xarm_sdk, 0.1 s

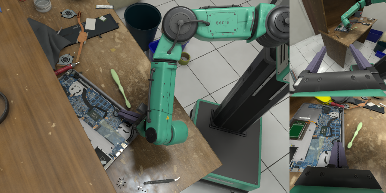R 257 -544 33, -35 -72 -60, -90 43 1, 2. L 457 86 254, -4 -94 -34, -100 3 6, 80. Camera 645 -463 878, -49 -3 -87, -24 97 10
right.set_servo_cartesian([257.2, -544.4, 33.3, 179.0, -53.2, -114.4])
right.set_gripper_position(17)
left.set_servo_cartesian([456.6, 85.8, 253.9, 170.0, -69.7, -82.1])
left.set_gripper_position(850)

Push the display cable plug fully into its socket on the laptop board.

right.set_servo_cartesian([259.4, -542.4, 35.7, 180.1, -51.2, -119.3])
right.set_gripper_position(337)
left.set_servo_cartesian([456.7, 85.7, 253.9, 170.2, -69.8, -82.3])
